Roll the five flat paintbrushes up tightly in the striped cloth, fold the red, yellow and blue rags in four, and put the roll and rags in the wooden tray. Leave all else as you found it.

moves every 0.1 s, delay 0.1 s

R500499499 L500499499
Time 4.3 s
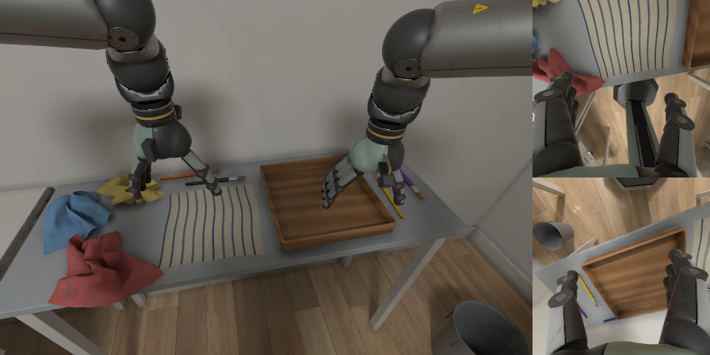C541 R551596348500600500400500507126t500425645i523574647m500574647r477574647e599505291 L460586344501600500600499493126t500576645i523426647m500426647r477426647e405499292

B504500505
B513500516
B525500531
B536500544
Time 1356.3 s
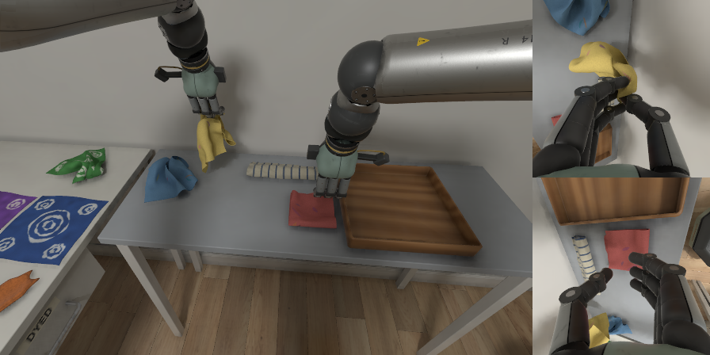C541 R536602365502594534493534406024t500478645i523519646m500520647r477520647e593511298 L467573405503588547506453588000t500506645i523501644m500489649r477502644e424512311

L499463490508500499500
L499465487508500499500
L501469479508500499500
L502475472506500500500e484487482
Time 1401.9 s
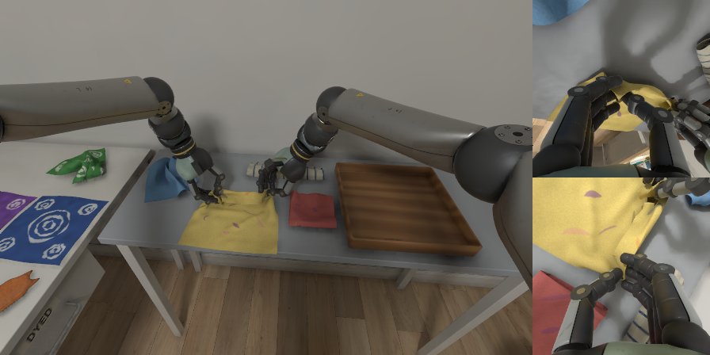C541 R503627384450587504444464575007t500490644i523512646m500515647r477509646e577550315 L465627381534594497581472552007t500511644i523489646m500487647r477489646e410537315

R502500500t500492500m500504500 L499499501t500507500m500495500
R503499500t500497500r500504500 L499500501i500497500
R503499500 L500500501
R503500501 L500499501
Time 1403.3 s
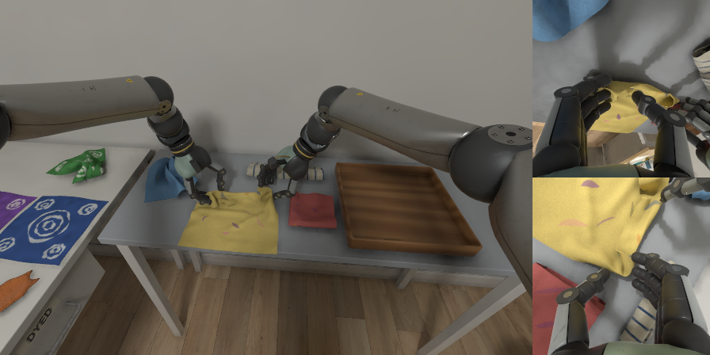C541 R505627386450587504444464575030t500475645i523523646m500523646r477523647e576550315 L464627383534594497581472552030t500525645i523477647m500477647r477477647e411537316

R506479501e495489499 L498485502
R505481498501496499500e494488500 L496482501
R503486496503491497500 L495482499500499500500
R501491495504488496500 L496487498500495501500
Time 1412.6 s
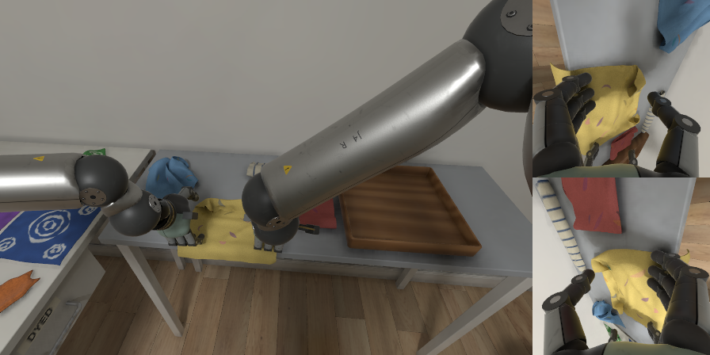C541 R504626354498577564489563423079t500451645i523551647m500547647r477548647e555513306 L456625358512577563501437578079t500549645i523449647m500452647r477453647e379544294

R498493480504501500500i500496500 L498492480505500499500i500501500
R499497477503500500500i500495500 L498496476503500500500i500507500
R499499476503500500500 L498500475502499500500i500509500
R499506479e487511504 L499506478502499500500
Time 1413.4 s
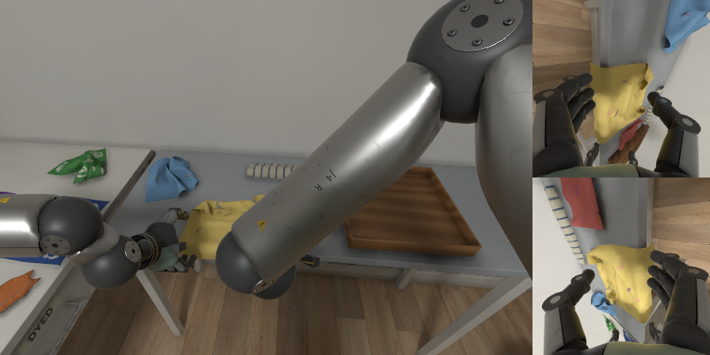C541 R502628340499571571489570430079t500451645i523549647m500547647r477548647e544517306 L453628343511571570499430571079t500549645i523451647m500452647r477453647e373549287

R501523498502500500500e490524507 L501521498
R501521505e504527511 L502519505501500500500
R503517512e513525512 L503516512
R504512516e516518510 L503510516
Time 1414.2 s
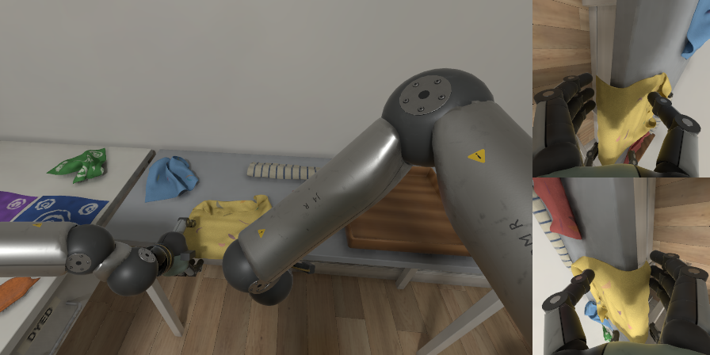C541 R503641346499569572488572431079t500451645i523549647m500547647r477548647e548533313 L454640350511569571499428570079t500549645i523452647m500452647r477453647e373557287

hold
hold
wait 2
L500498499
R500497498 L500497499
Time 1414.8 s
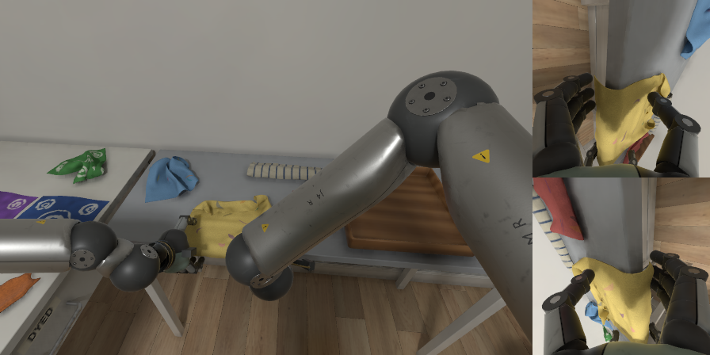C541 R503641348499569572488572431079t500451645i523549647m500547647r477548647e549534313 L454641351511569571499428570079t500549645i523452647m500452647r477453647e374557288

R500495497 L501495498
R500491496 L501490497
R501488496500500499500 L500486497
R501485495 L500484496
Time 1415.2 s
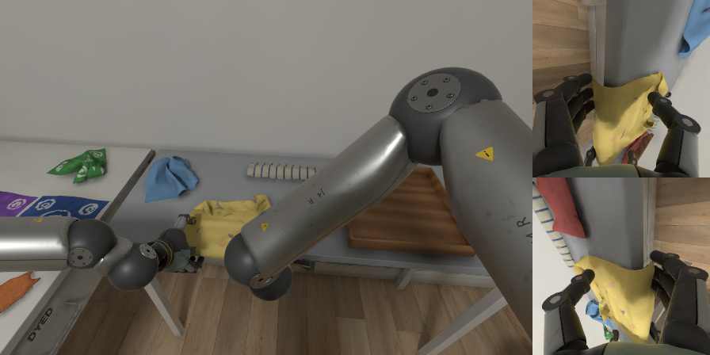C541 R503639347499569572488572431079t500451645i523549647m500547647r477548647e549532313 L454638350511569571499428570079t500549645i523452647m500452647r477453647e374557287

R500483494 L500483495
R500484495 L500483494e501490501
R500486496 L501486495500500500500e502490501
R500490496 L501490496
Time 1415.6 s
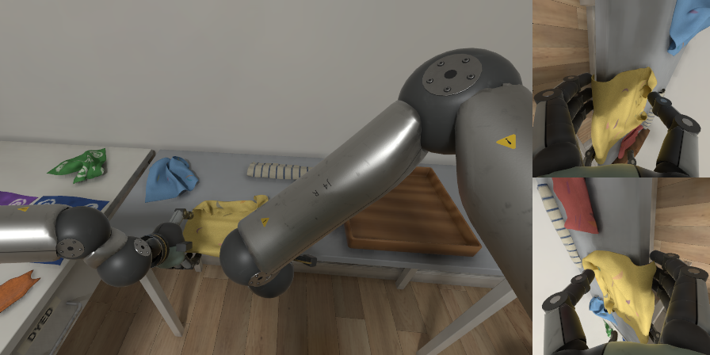C541 R503632345499569572489572431079t500451645i523549647m500548647r477548647e550528311 L454631349512569572499428569079t500549645i523452647m500452647r477453647e373553287

R501494497 L500494497
hold
hold
R500499499
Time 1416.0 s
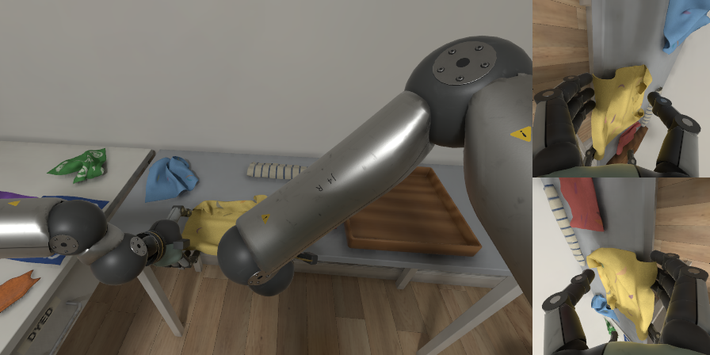C541 R502630344499569572489572431079t500451645i523549647m500548647r477548647e550526311 L454629348512569572499428569079t500549645i523452647m500452647r477453647e373551287

hold
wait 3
R501500498t500502500i500497500m500497500r500497500 L501499498t500498500i500503500m500503500r500502500
R501501497t500504500i500495500m500495500r500496500 L501500498t500497500i500505500m500505500r500504500
R500501497m500495500r500495500 L501501497i500505500
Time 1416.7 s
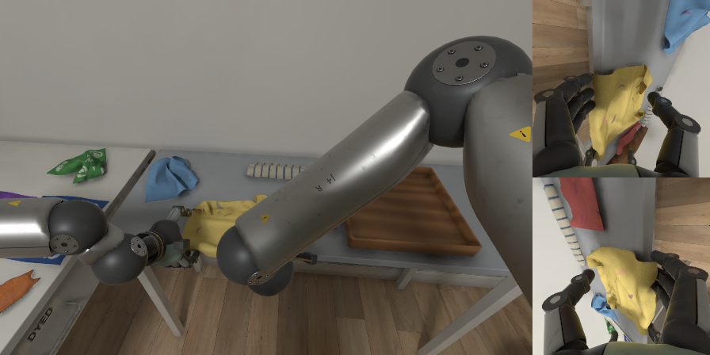C541 R502630344499569572489572431079t500451645i523548647m500547647r477547647e550526311 L454629348512569572499428570079t500549645i523452647m500453647r477453647e373551287

R500501497t500503500i500495500m500495500r500495500 L501501497t500497500i500505500m500505500r500504500
R500501497t500503500i500495500m500495500r500495500 L501501497t500497500i500505500m500505500r500504500
R501501497i500495500m500495500r500495500 Lt500497500i500505500m500505500r500504500
R501501498t500504500i500495500m500495500r500495500 L501500498t500496500i500505500m500505500r500505500
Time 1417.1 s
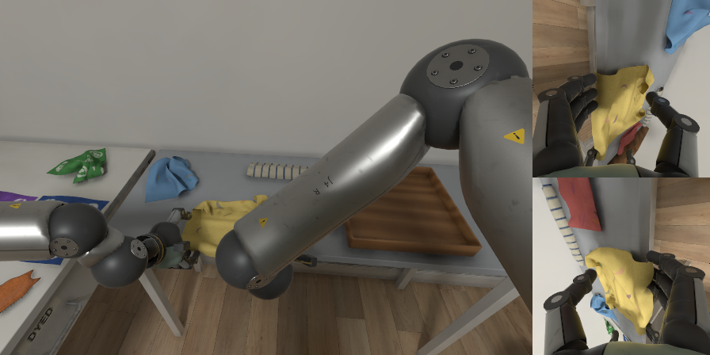C541 R502630343499569572489572431069t500454645i523542647m500541647r477542647e549526311 L454630347512569571499428570070t500546645i523458647m500459647r477457647e373552287

R501501498t500505500i500495500m500495500r500495500 L501501497t500495500i500505500m500505500r500505500
R500502497t500505500i500495500m500495500r500495500 L501501497t500495500i500505500m500505500r500505500
R500502496t500505500i500495500m500495500r500495500 L501501497t500495500i500505500m500505500r500505500
R501501497t500505500i500495500m500495500r500495500 L501501496t500495500i500505500m500505500r500505500
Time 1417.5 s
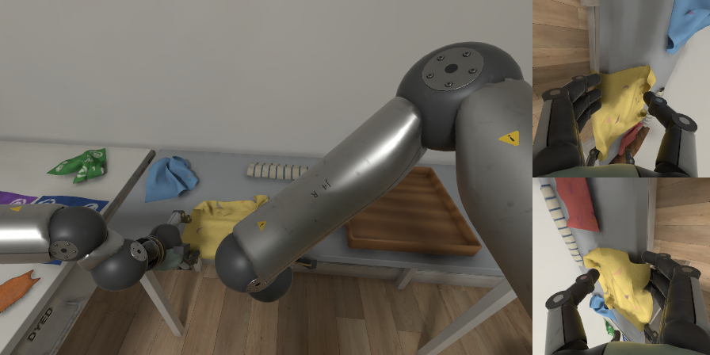C541 R502631343499569572489572431059t500459645i523537647m500535647r477536647e548527311 L454630346512569572499428569059t500542645i523464647m500464647r477463647e373552286

R501501497t500505500i500495500m500495500r500495500 L501501496t500495500i500505500m500505500r500506500
R501502497t500505500i500495500m500495500r500495500 L501501497t500495500i500505500m500505500r500506500
R500502497t500505500i500495500m500495500r500494500 L501501497t500495500i500505500m500505500r500506500
R500502497t500505500i500495500m500495500r500494500 L501501497t500495500i500505500m500505500r500506499
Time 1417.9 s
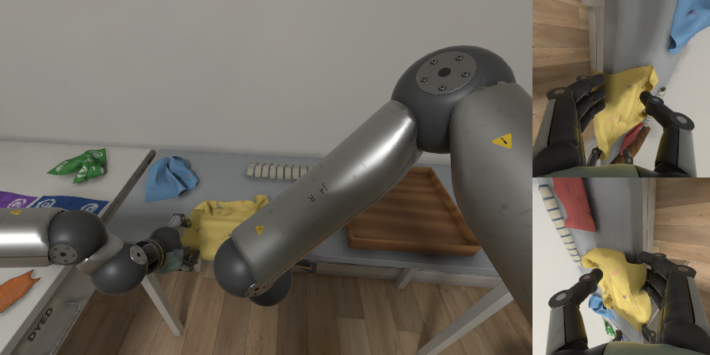C541 R502632342499569572489572431048t500464645i523531647m500530647r477531647e547528311 L454631345512569571499428570049t500536645i523469647m500470647r477469647e373553286

R500501496t500505500i500494500m500495500r500494500 L501501497t500495500i500505500m500505500r500506499
R500501496t500505500i500494500m500495500r500494500 L501501497t500495500i500505500m500505500r500506500
R500501497t500505500i500494500m500495500r500494500 L501501497t500495500i500505500m500505500r500505500
R501502497t500505500i500494500m500495500r500494500 L501502497t500495500i500505500m500505500r500505500
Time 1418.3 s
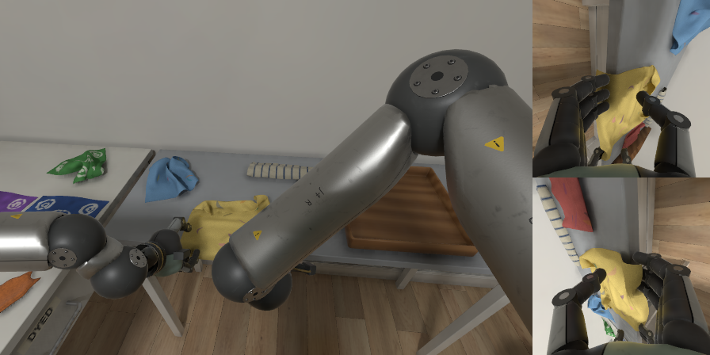C541 R502633341499569572489572431037t500469645i523524647m500524647r477524647e546529311 L454632344512569572499428569037t500531645i523475647m500476647r477476646e372554286

R501502497t500505500i500494500m500495500r500494500 L501502497t500495500i500505500m500505500r500505500
R500502497t500505500i500494500m500495500r500494500 L501501497t500495500i500505500m500505500r500505500
R500501497t500505500i500494500m500495500r500494500 L501500497t500495500i500505500m500505500r500505500
R501501497t500505500i500494500m500495500r500494500 L501501496t500495500i500505500m500505500r500505500
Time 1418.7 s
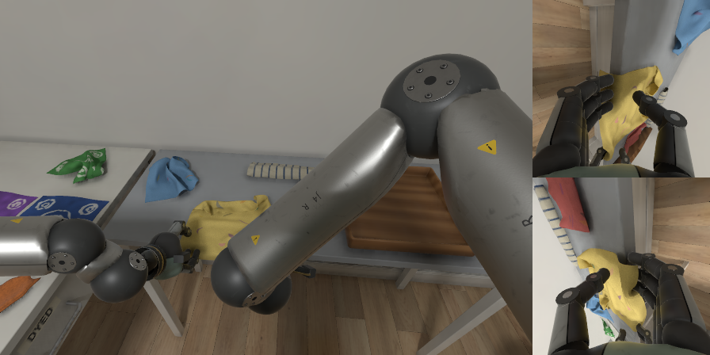C541 R502634340499569572489572431026t500475645i523518647m500518647r477517647e545529311 L454634343512569571499428570026t500526645i523481647m500482647r477482647e372555285

R501501496t500505500i500494500m500495500r500494500 L501501496t500495500i500505500m500505500r500505500
R500501496t500505500i500494500m500495500r500494500 L501501497t500495500i500505500m500506500r500505500
R500502497t500505500i500494500m500495500r500494500 L501501497t500495500i500506500m500506500r500505500
R500502497t500505500i500494500m500495500r500494500 L501502497t500495500i500506500m500506500r500505500
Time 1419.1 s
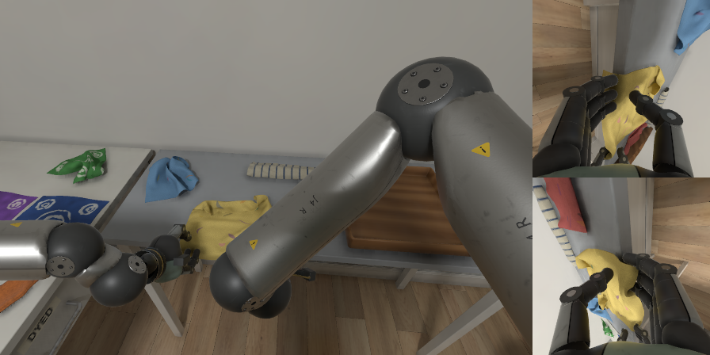C541 R501635339499569572489572431015t500480645i523511647m500512647r477510647e544530311 L454634342512569572499428569015t500520645i523487647m500487647r477488647e372555285

R500502497t500505500i500494500m500494500r500494500 L501501497t500495500i500506500m500506500r500505500
R501501497t500505500i500494500m500494500r500494500 L501501497t500495500i500506500m500505500r500505500
R501500498t500505500i500494499m500494500r500495499 Lt500495500i500506500m500505500r500505500
Rt500505500m500494500 Lt500495500i500506500m500506500r500506500
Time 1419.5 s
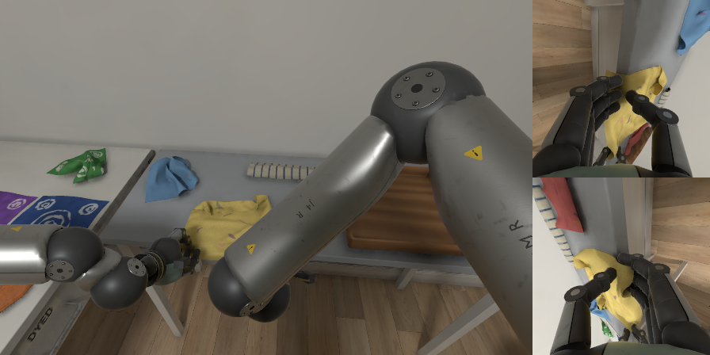C541 R501636338499569572489572431003t500485645i523504647m500506647r477503647e543531311 L454635342512569571499428570003t500515645i523494647m500494647r477493647e371556284

Rt500506500 Lt500495500r500505500
Rt500507499i500499500 Lt500495500
Rt500503499m500496498 Lt500494500
Rt500508497i500497499m500493497r500497499 Lt500493499m500503498
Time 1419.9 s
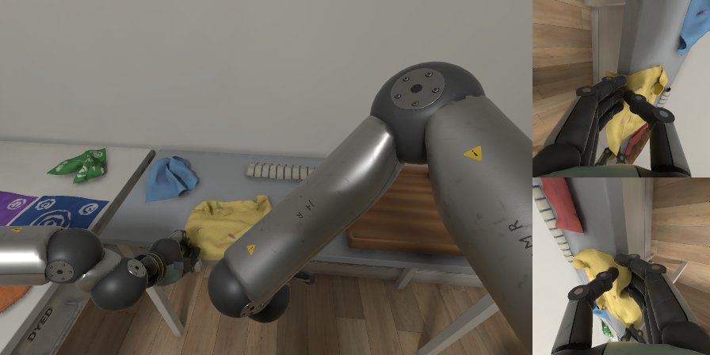C541 R501636338499569572489572431000t500488646i523500647m500505649r477500647e543531311 L454636341512569571499428570000t500511646i523499647m500497648r477499647e371556284

Rt500509496m500492497 Lt500493499
Lt500492499
Lt500494497i500502499m500507497r500502499
Lt500490495i500505498m500510496r500505498
Rt500507497 Lt500486493i500507497m500513495r500507497
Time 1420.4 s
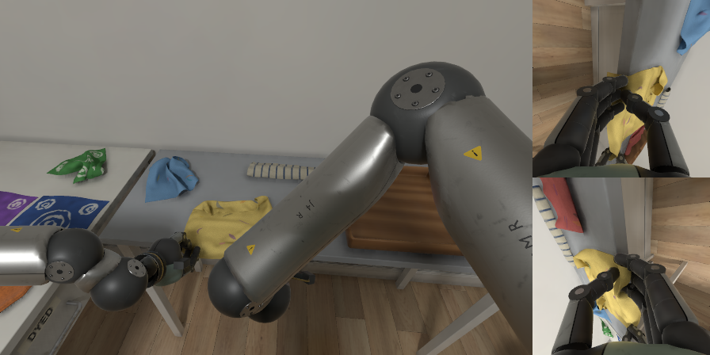C541 R501636338499569572489572431000t500489646i523500647m500506649r477498646e543531311 L454636341512569572499428569000t500507646i523500647m500494649r477500646e371556284

Lt500486492m500513494
Li500503498r500503498
Lm500514494
Lt500488494
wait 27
Le498507497
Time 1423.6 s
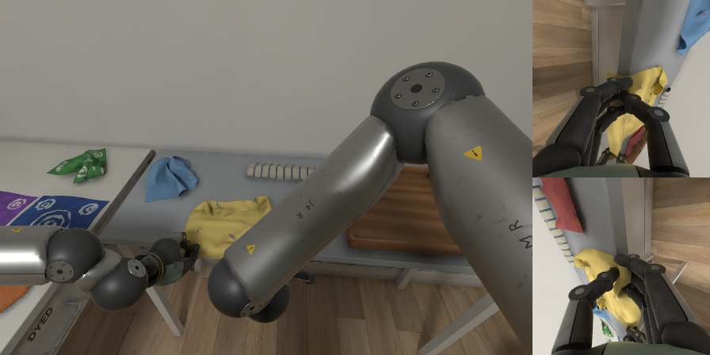C541 R501636338499569572489572431000t500489646i523500647m500506649r477498646e543531311 L454636341512569572499428569000t500504644i523507643m500493649r477507643e371556284

Le496514493
L501499499e496516493
L502499499e497516494
R501500499 Le497515494
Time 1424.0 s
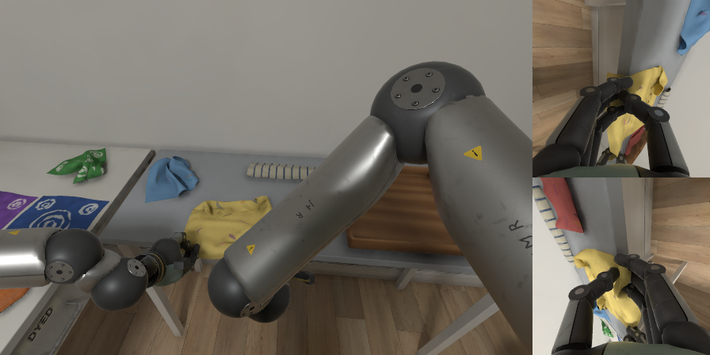C541 R501636338499569572489572431000t500489646i523500647m500506649r477498646e543531311 L454636341511569571499428570000t500504644i523507643m500493649r477507643e370561282

Le497514493
Le498514493
Le498513494
L502498499e498514494
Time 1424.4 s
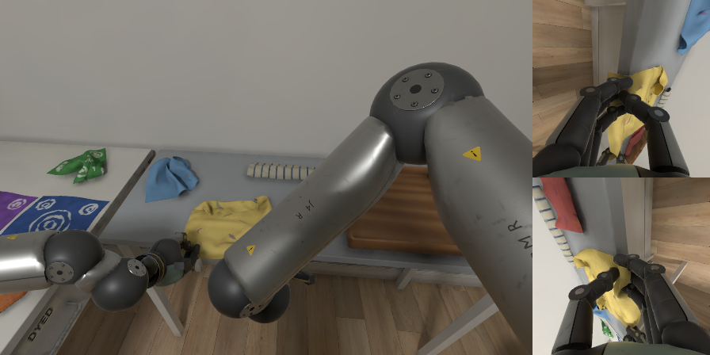C541 R501636338499569572489572431000t500489646i523499646m500506649r477498646e543531311 L454636341511569571499428570000t500504644i523507643m500493649r477507643e370567279

Le499514494
Le499514494
Le499513494
Le499514494
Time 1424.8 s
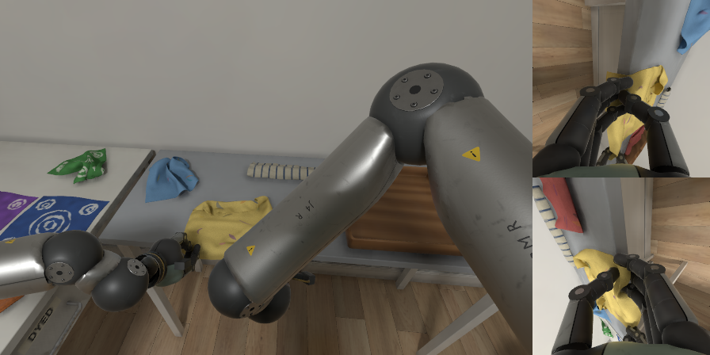C541 R501637338499569572489572431000t500489646i523499646m500506649r477498646e543531311 L454636341511569571499428570000t500504644i523507643m500493649r477507643e369573276

Le500514494
Le500515494
L501498500500500499500e501514492
Le501515492
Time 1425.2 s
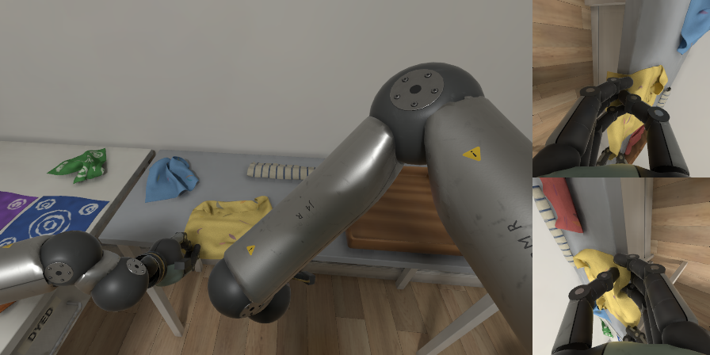C541 R501636338499569572489572431000t500489646i523499646m500506649r477498646e543531311 L454636341511569571499428570000t500504644i523507643m500493649r477507643e370579274

L501499499t500492495i500496501m500511495r500496501
R501498499 L501498497t500511501i500479505m500492499r500479505e501506497
L501497496t500532502i500458505m500473499r500457505e501503498
R500498498 L501497496t500543500i500456502m500467499r500457502
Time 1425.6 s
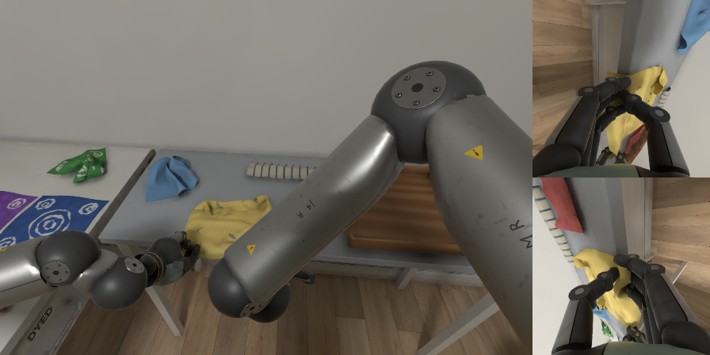C541 R501636338499569572489572431000t500489646i523499646m500506649r477498646e543531311 L454635341512569571498428570000t500506644i523501645m500492649r477501645e370583271

R500498498 L501497497t500536499m500467498
R500498498m500491496 L501497497t500522498i500480498r500480498
R501498498t500508496i500498499r500499499 L501497497
R501498498t500509496r500498499 L500497497
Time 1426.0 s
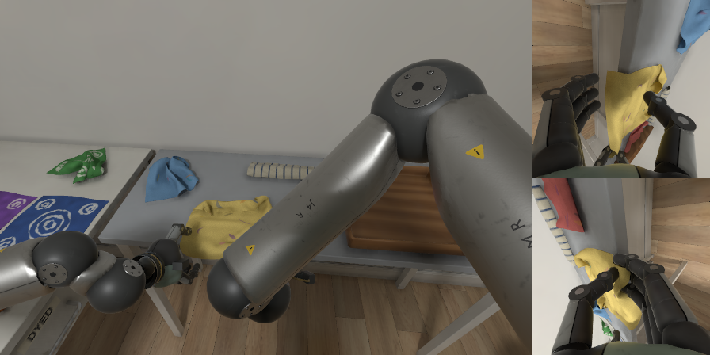C541 R501635337499569572489572431000t500489646i523498646m500505649r477498646e543530311 L454634340512569571498428570071t500545645i523458647m500456647r477459647e370583271

R501498498t500510496i500498499m500490496 L500497497
Rt500511495m500489495r500498499 L500497497
Ri500498499r500498499 L501497497
Rt500512495m500488495r500498499
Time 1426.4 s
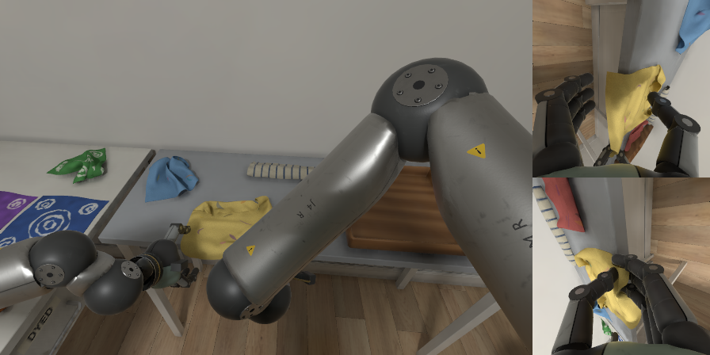C541 R501635337499569572489572431000t500490645i523496645m500506649r477497645e543530311 L454634339512569571498428570079t500549645i523453647m500452646r477452647e370582271

Rt500513494i500498499r500498499 L504497499e504513499
Rm500487494r500498499 L504497499501501501500e510532491
Rt500513494 L500498498500500501500e513542486
L498499498500499500500e512534487
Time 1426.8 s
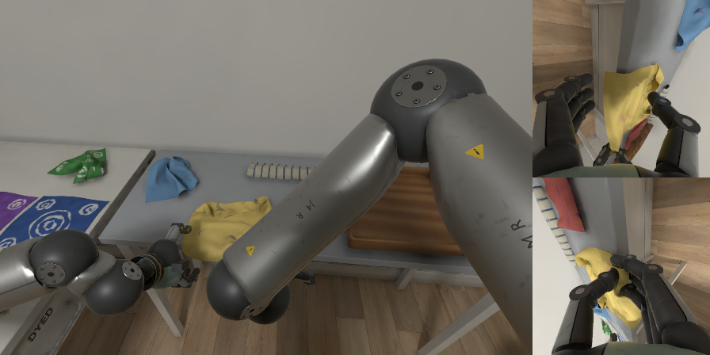C541 R501635337499569572489572431000t500491645i523494644m500506649r477495644e543530311 L454633339512569571499428570079t500549645i523453647m500452646r477452647e372589270

L499498500e508519493
hold
hold
Le498495503
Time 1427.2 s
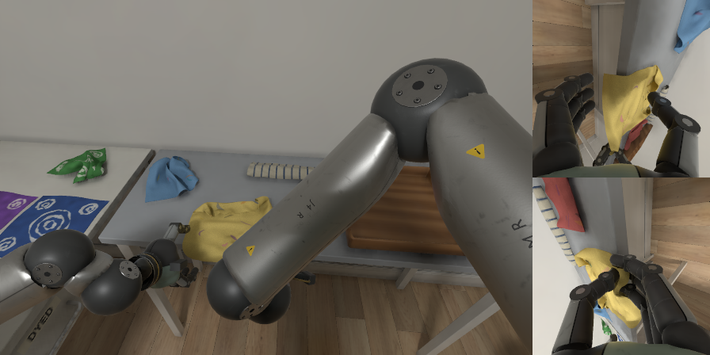C541 R501635337499569572489572431000t500491645i523494644m500507649r477494644e543530311 L453633339512569571499428570079t500549645i523453647m500452646r477452647e375598266

L501498500
Le497493503
L501499500
L500498501
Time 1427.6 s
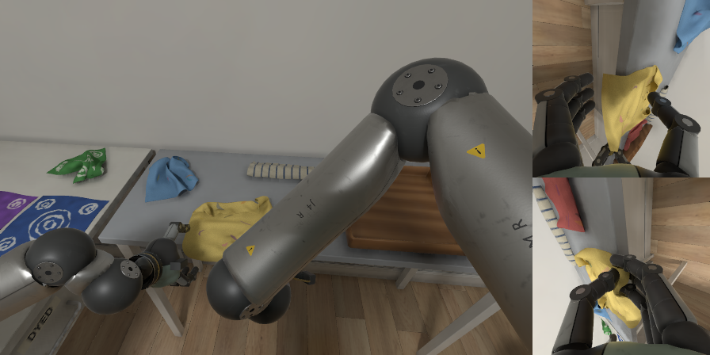C541 R501635337499569572489572431000t500491645i523494644m500507649r477494644e543530311 L453633339512569571498428570079t500549645i523453647m500452646r477452647e374596268

L501499501
L501499501
L501499501
L501498502
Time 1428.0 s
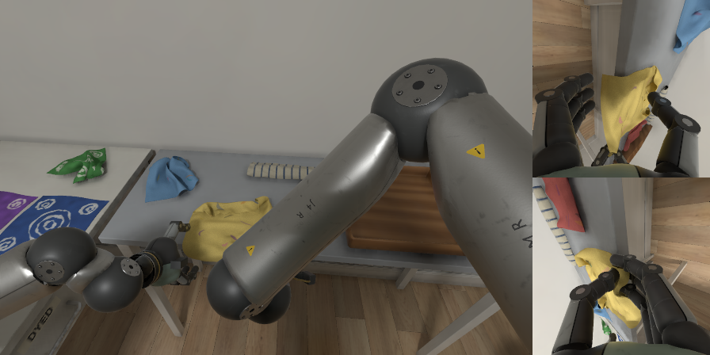C541 R501635337499569572489572431000t500491645i523494644m500507649r477494644e543530311 L453633340512569571499428570079t500549645i523453647m500452646r477452647e374596268

hold
hold
L501499499
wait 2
L502500500t500503500i500497500m500498500r500497500
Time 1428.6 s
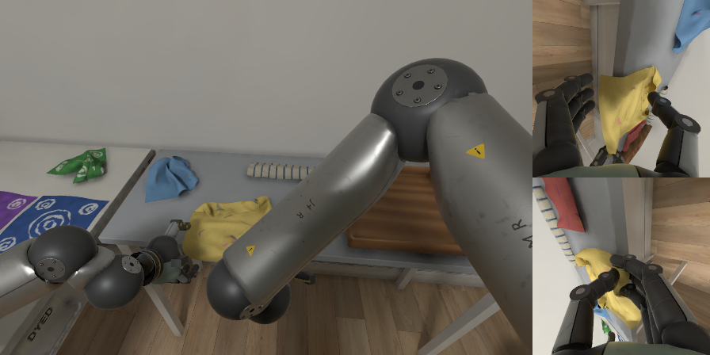C541 R501635337499569572489572431000t500491645i523494644m500507649r477494644e543530311 L453633341512569571499428570079t500549645i523453647m500452646r477452647e374596268

L504503501t500505500i500495500m500496500r500496500
L506506502500500501500t500504500
L507509503
L506513506
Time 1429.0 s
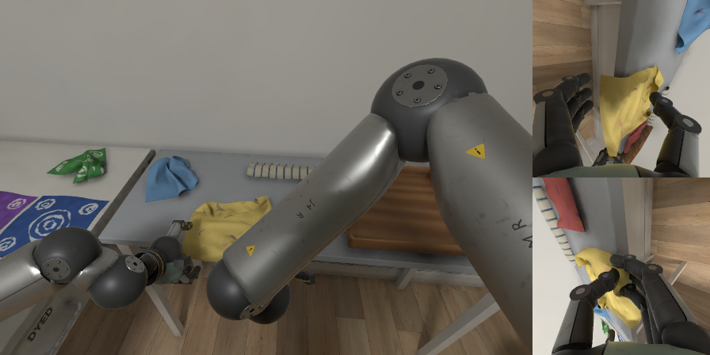C541 R501635337499569572489572431000t500491645i523494644m500507649r477494644e543530311 L454635341511569571499428570085t500552645i523449647m500449647r477449647e376598268

L503515508
L502510512
L502505516
L503501517
